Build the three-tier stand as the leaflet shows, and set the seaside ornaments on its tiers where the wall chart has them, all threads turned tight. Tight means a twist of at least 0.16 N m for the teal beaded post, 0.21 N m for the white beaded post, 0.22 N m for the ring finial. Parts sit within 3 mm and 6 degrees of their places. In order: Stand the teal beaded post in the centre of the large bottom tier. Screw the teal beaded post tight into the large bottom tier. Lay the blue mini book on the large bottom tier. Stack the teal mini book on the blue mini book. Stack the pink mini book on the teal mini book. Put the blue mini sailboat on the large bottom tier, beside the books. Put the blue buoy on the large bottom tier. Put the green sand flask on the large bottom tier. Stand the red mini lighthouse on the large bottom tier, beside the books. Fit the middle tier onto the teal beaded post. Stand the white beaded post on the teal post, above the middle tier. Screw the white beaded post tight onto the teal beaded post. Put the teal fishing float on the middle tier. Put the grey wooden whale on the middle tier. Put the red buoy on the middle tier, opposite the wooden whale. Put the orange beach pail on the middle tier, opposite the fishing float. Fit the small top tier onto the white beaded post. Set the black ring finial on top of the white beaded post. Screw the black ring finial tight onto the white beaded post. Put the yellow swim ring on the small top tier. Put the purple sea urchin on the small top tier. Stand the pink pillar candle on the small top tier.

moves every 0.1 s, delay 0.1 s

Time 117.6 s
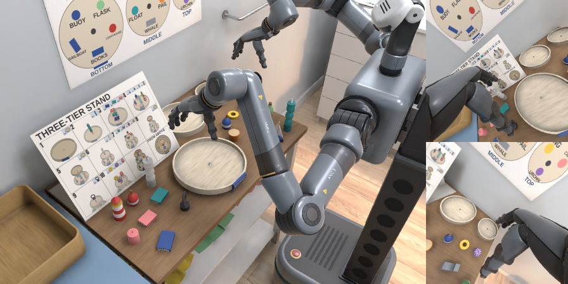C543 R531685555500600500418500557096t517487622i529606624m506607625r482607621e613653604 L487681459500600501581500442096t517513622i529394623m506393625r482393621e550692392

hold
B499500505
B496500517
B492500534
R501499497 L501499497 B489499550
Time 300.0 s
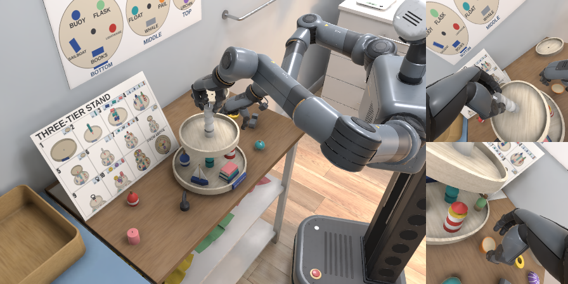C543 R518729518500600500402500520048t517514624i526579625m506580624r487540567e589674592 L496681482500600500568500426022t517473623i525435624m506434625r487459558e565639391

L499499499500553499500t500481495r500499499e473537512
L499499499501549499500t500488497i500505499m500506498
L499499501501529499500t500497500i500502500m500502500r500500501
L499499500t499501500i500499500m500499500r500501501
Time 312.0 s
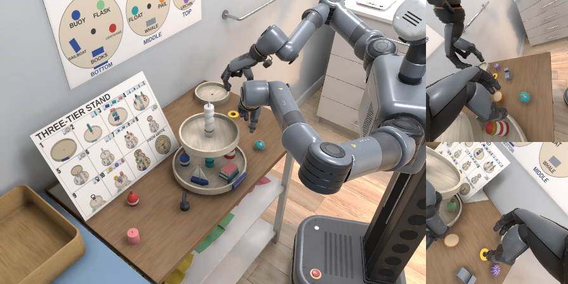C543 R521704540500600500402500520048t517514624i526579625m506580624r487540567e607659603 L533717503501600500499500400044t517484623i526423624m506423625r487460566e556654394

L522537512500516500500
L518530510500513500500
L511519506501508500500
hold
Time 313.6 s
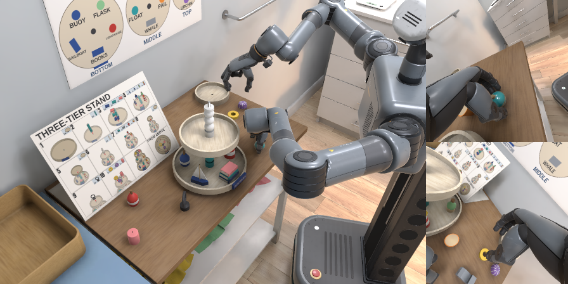C543 R521703540500600500402500520048t517514624i526579625m506580624r487540567e607659603 L541742507501600501480501402042t517482624i526424624m506424625r487460567e550666401

Lt500495500m500505500
Lt500496500i500504500m500505500
Lt500496500i500504500m500505500
Lt500496500i500504500m500505500
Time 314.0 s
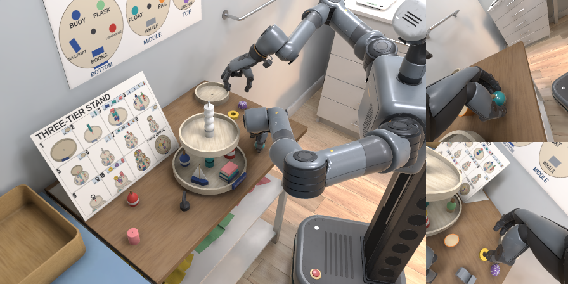C543 R521703540500600500402500520048t517514624i526579625m506580624r487540567e607659603 L541742507501600501480501402033t517479624i526429625m506430625r487460567e550666401

Lt500501500i500504500m500500499
Lt500497499i500501500m500502499
Lt501492499i500501500m500504499r500500498
Lt501489498i500502499m500505499r500500497
Lt501492499m500504499
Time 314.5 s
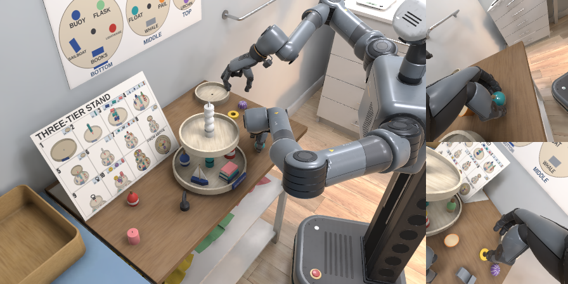C543 R521704540500600500402500520048t517514624i526579625m506580624r487540567e607659603 L541742507501600501480501402031t517478624i526430625m506430625r487460565e550666401

Lt500492498i500504499m500505498r500500497
Lt500492499r500500497
Lm500505499r500500497
Lr500500497
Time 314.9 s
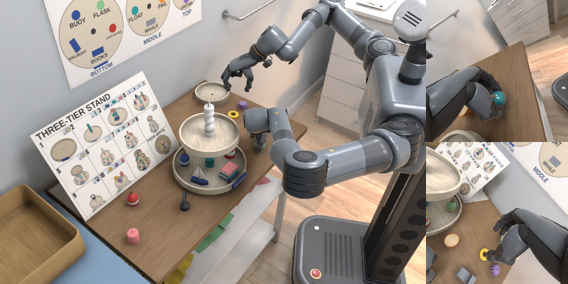C543 R521704540500600500402500520048t517514624i526579625m506580624r487540567e607659603 L541742507501600501480501402031t517478624i526431624m506431624r487460562e550666401

L500497499t501491499
L500484494500499500500t501491498r500499497
L498469486500497500500t501490498m500506498
L496463474500493500500
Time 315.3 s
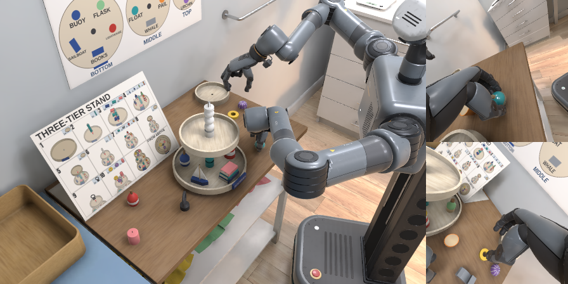C543 R520704540500600500402500520048t517514624i526579625m506580624r487540567e607659603 L540737505501600501481501402031t517477624i526430624m506430625r487459558e553662397

L495463464500491500500i500504499r500499499
L495463459499490500500t501489498i500505499
L494463459499490500500r500499499e535479468
L492462461500490499500e536481472
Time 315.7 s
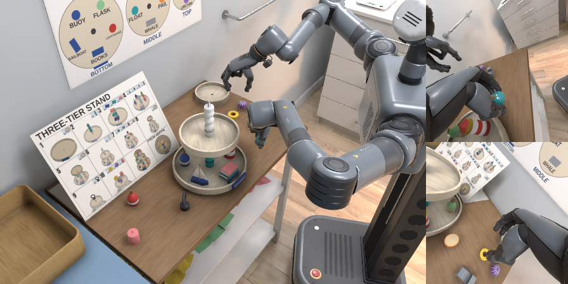C543 R521704540500600500402500520048t517514624i526579625m506580624r487540567e607659603 L538721490500600501495501400030t517477624i526431624m506431625r487458557e566654381

L489462463500490499500e535485476
L485461465499489499500
L480461467499488500500
L472463470500486500500
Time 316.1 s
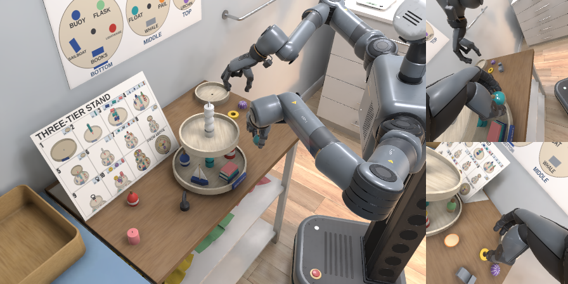C543 R521704540500600500402500520048t517514624i526579625m506580624r487540567e607659603 L533704474500600501511501401030t517477624i526431624m506431625r486457556e581648373

L466467474500485499500
L459470480499484499500
L454472486499484500500
L453474491500485500500
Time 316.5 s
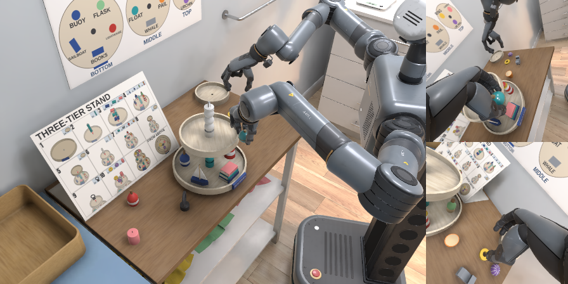C543 R521703540500600500402500520048t517514624i526579625m506580624r487540567e607659603 L517690463501600501533501406030t517477624i526431624m506431625r486457556e581647373

L452478495500485500500e480496515
L451493502499486501500e475498519
L452509509499487501500e472503521
L457523513500489501500e473506521
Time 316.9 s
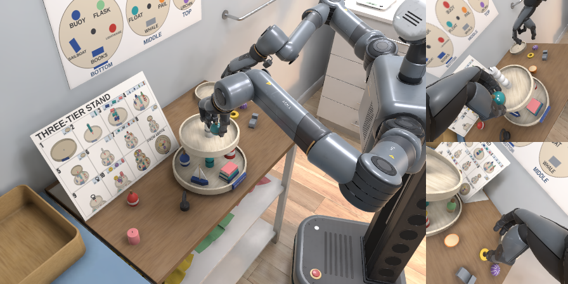C543 R521703540500600500402500520048t517514624i526579625m506580624r487540567e607659603 L494685463501600501555500416030t517477624i526431624m506431625r486457556e570647381

L465530515500491501500e478506519
L485529516500495501500e486508511
L503524516e495506503
L507514510
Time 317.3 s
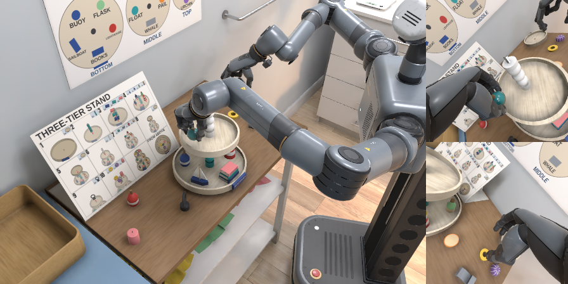C543 R520704540500600500402500520048t517514624i526579625m506580624r487540567e607659603 L486697470501600501562500421030t517477624i526431624m506431625r486457556e563650386

hold
hold
hold
hold
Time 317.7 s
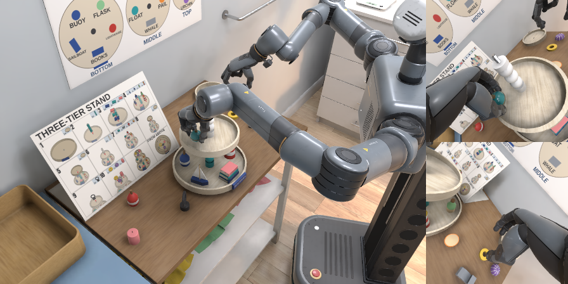C543 R521704540500600500402500520048t517514624i526579625m506580624r487540567e607659603 L486698470500600501562501421030t517477624i526431624m506431625r486457556e563650386

L501507500
L501513500500499501500
L500513500
L500509500500500500500t500492499i500503500m500505499
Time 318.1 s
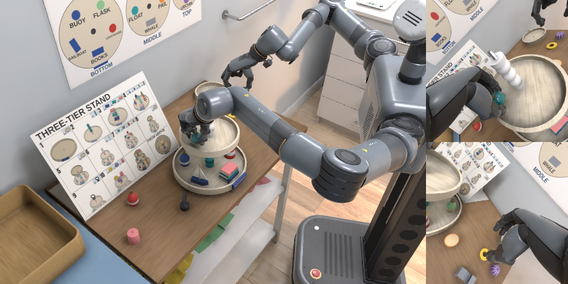C543 R521704540500600500402500520048t517514624i526579625m506580624r487540567e607659603 L486702470500600501562501422030t517477624i526431624m506431625r486457556e563651386

L500505501t500497500i500501500m500502500
Lt500501500i500499500m500499500
Lt500501500
Lt500501500i500498500m500498500
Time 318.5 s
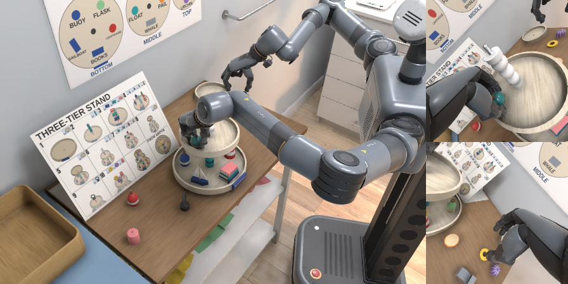C543 R521703540500600500402500520048t517514624i526579625m506580624r487540567e607659603 L486703470500600501562501422033t516479624i526430625m506429625r486457556e563652386

Lt500502500i500497500m500497500
Lt500504500i500496500m500494500r500501502
Lt500503500m500496500r500501505
Li500498500r500502506
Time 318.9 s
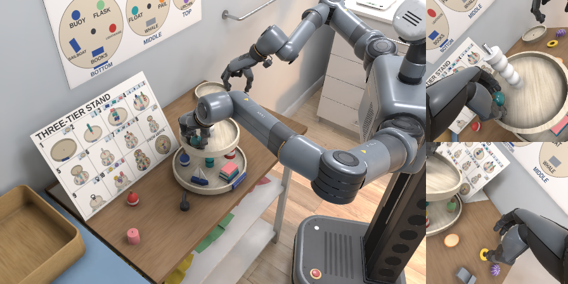C543 R521704540500600500402500520048t517514624i526579625m506580624r487540567e607659603 L486703471500600501562501422041t516482624i526426625m506424625r487458558e563652386

Lr500502506
Li500499500r500501505
Lr500500504
hold
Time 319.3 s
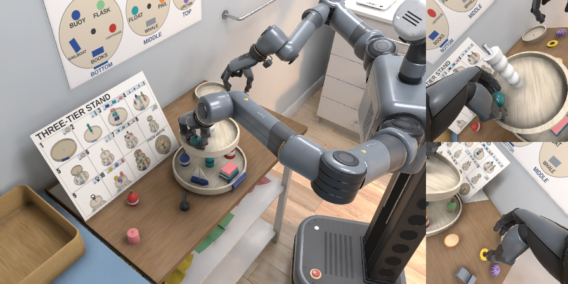C543 R521704540500600500402500520048t517514624i526579625m506580624r487540567e607659603 L486703471500600501562501422042t516483624i526425625m506424625r487460565e563652386

hold
L500492499
L500484499
L501481500
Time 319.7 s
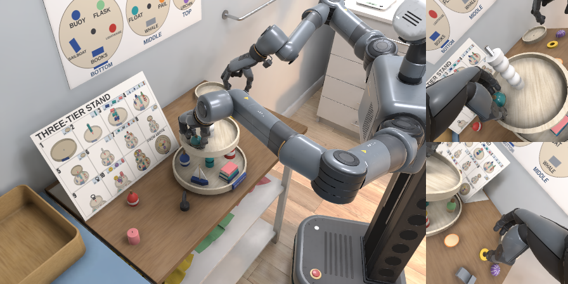C543 R521704540500600500402500520048t517514624i526579625m506580624r487540567e607659603 L486700470500600501562501422042t516483624i526424625m506424625r487460566e563651386

L501485500
L500492500
hold
L500499500
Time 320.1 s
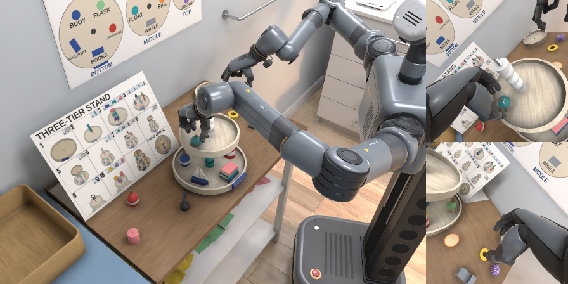C543 R521704540500600500402500520048t517514624i526579625m506580624r487540567e607659603 L486696470500600501562501422042t516483624i526424625m506424625r487460566e563650386

L500499500
hold
Lt500503500i500495501m500504498
Lt500512501i501486502m500518487
Lt501522500i502480501m500530468
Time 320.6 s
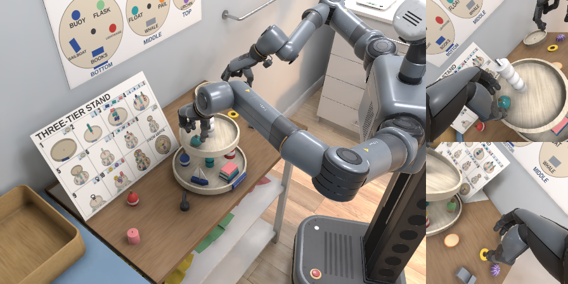C543 R521704540500600500402500520048t517514624i526579625m506580624r487540567e607659603 L486696470500600501562501422048t516490625i527414626m506438616r487460566e563650386

Lt501525498i502477498m500524460
Lt501518497m500512467
Li501492498m500503486
Lt500504499m500501494
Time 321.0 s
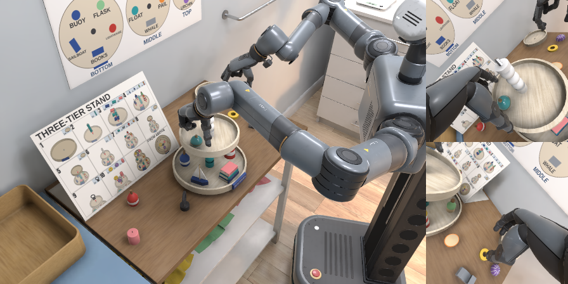C543 R521704540500600500402500520048t517514624i526579625m506580624r487540567e607659603 L486696470500600501562501422069t517511622i529395624m506456579r487460566e563650386

Lm500500496
R499500501 L501498501t500492502i500502501
R493500512 L505486507500498501500t500488502i499507501
R485500525 L510472514500496501500t500486501i499511501
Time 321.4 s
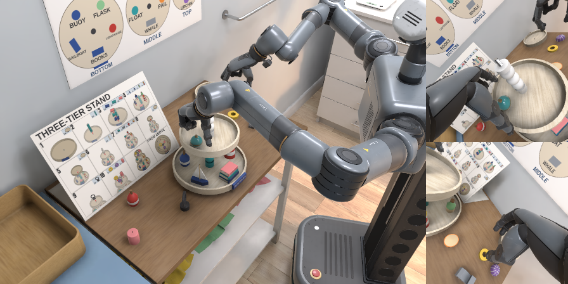C543 R518704543500600500402500520048t517514624i526579625m506580624r487540567e607659604 L487692472499600501564502423060t517505624i528401625m506456575r487460566e563649386

R479499535 L514462520499495501500i499512500e501484507
R475500539 L517459524499494502500i499511500e500481510
R474500541 L521468530499492502500i499512500e498484512
R475500539 L525482535499491502500t500497498i499512500e495487515
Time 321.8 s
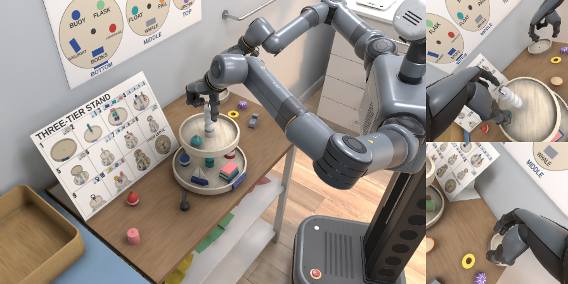C543 R507703560500600500402500520048t517514624i526579625m506580624r487540567e609660605 L496677484497600499571502430044t517497624i527416625m506456575r487460566e563642390

R478500534 L527500538498490503500t499491500i499511500e492490518
R483500526 L527515539498490503500t499488500i499510500e489494520
R491500515 L526526538498490502500t500489500i500505500e487498523
R497500505 L525531535498491502500t500492500i499504500e485500526
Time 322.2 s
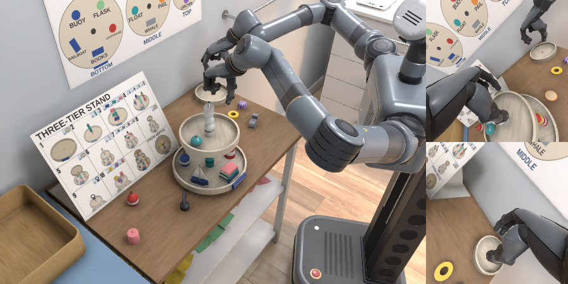C543 R501704569500600500402500520048t517514624i526579625m506580624r487540567e608661604 L507685500494600495581502441026t517484624i526427625m506456575r487460566e559639399

L525533534498491502500t500503500e484502529
L524534533498491502500t500499500i499507499m500500499r500500499e484503533
L524534533498491502500t500497500i500501500m500501500r500500501e485504538
L524533534499491502500t500495500i500499500m500500501e486505542
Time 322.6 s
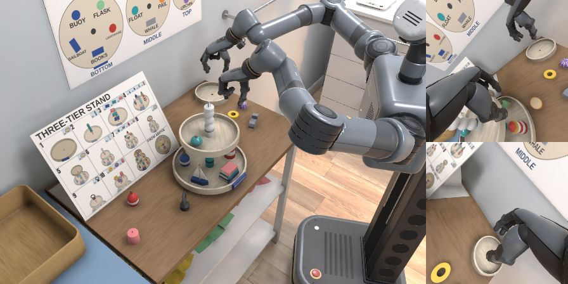C543 R501704569500600500402500520048t517514624i526579625m506580624r487540567e608661604 L516697513492599491587502451023t517483624i525432625m506456574r487460566e552640414

L524533534499491502500t500498500i500499500m500500501r500500501
L524533534498491502500t500497500i500499500
L524533534498491502500i500499500
L523534534498491502500
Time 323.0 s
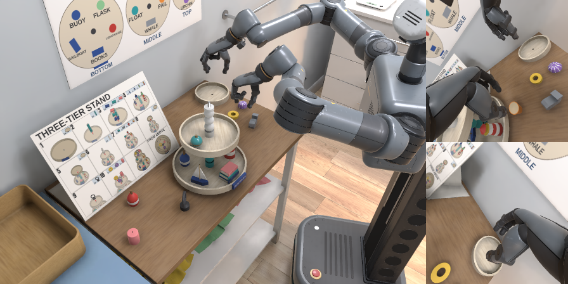C543 R501704569500600500402500520048t517514624i526579625m506580624r487540567e608661604 L527712528491599487593504464020t517479624i526429625m506456575r487460567e547645436

L523533533498491502500e503514554
L524532533498492502500e508514553
L521528528499493502500
L516522522499494502500
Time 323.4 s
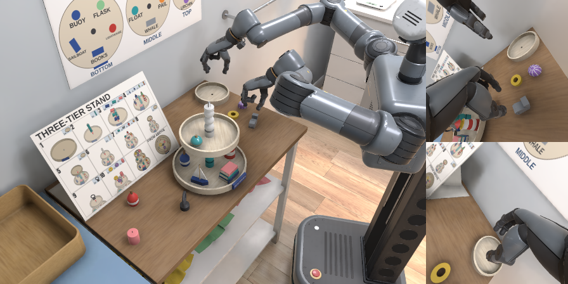C543 R501704569500600500402500520048t517514624i526579625m506580624r487540567e608661604 L536726542490598482597505476020t517479624i526429625m506456575r487460567e550651458

L509513512
L503504504
L500500500
hold
